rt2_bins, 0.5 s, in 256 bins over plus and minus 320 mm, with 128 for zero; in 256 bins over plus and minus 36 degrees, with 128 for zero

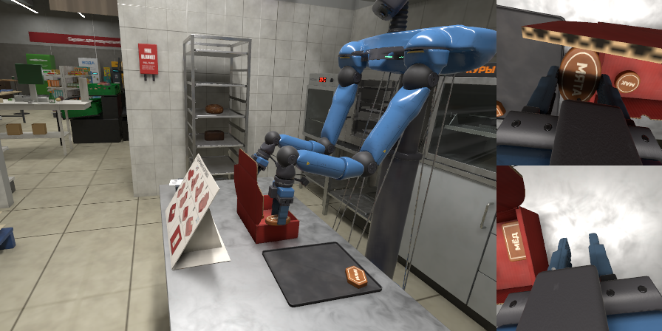R 598 -154 921, 49 2 -87, 3 -100 0, 28. L 599 234 919, 7 0 -100, -4 -100 0, 57. Base. Camera 975 1094 1398, -27 -92 -30, -96 27 4

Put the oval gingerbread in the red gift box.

0 128 128 128 128 128 128 178 133 96 111 127 128 141 115 128 128 128
